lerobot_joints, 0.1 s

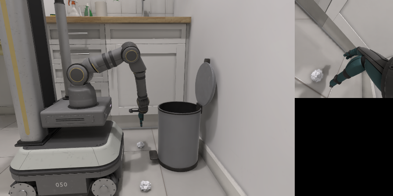R joints 2 61 24 111 87 19 -165, 359 248 191, 0 7 -100, 4 100 7, 81, tips 13 -8 104, 18 87 105, 3 87 105. Torso joints 33. Camera 328 -873 638, 6 97 -24, 100 -7 -1
{"j1.pos": 1.7, "j2.pos": 61.4, "j3.pos": 24.2, "j4.pos": 111.4, "j5.pos": 87.2, "j6.pos": 18.9, "j7.pos": -164.5, "grip.pos": 100, "thumb_x.pos": 12.7, "thumb_y.pos": -8.5, "thumb_z.pos": 103.9, "index_x.pos": 17.9, "index_y.pos": 86.9, "index_z.pos": 105.0, "middle_x.pos": 3.4, "middle_y.pos": 86.8, "middle_z.pos": 105.3, "t1.pos": 32.7}

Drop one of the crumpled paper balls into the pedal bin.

{"j1.pos": -6.1, "j2.pos": 72.5, "j3.pos": 18.6, "j4.pos": 102.4, "j5.pos": 96.6, "j6.pos": 19.4, "j7.pos": -174.4, "grip.pos": 100, "thumb_x.pos": 12.9, "thumb_y.pos": -7.8, "thumb_z.pos": 104.2, "index_x.pos": 17.9, "index_y.pos": 87.0, "index_z.pos": 105.3, "middle_x.pos": 3.4, "middle_y.pos": 87.4, "middle_z.pos": 105.2, "t1.pos": 32.9}
